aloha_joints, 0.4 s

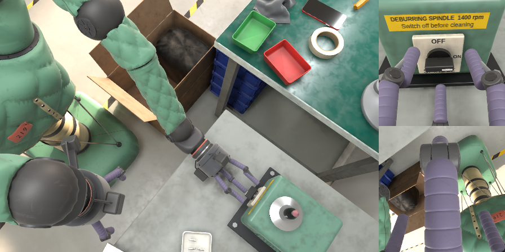R joints -24 30 14 81 -21 64 34, 543 -5 1074, 0 0 -100, 0 -100 0, 102. L joints 16 41 70 33 -20 -48 -162, 768 227 859, 99 -4 -14, 3 -89 45, 57. Torso joints 246. Camera 689 82 1659, -18 23 -96, 78 63 0
[0.276, 0.722, 1.228, 0.579, -0.353, -0.842, -2.822, 0.55, -0.411, 0.532, 0.250, 1.421, -0.360, 1.109, 0.600, 1.00, 0.246]

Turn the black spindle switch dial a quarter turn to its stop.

[0.294, 0.414, 1.411, 0.803, -0.341, -0.939, -2.705, 0.55, -0.411, 0.531, 0.251, 1.421, -0.360, 1.109, 0.600, 1.00, 0.246]
